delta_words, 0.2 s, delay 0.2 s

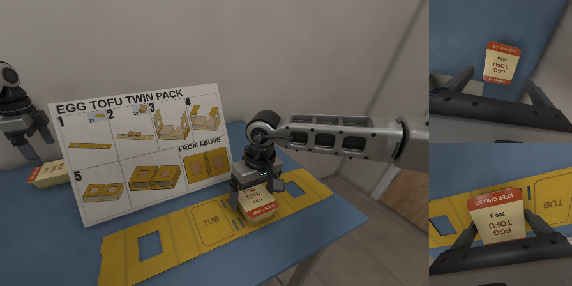R 99 385 319, 0 100 0, -91 0 -40, 100. L -496 307 426, 0 100 1, -41 0 91, 110. Base. Camera 417, 0 55 83, 100 0 0

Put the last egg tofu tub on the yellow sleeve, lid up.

R right 5 up 54 near 4 L down 45 B500500500
